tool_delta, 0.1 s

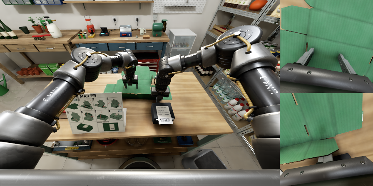R 128 540 401, 0 100 0, 100 0 -6, 0. L -68 545 547, 1 99 14, 100 0 -6, 79. Base. Head 0 49. Camera 1421, 0 75 66, 100 0 0

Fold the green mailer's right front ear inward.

R537503498500500500500 L499500512500500501500 E500500
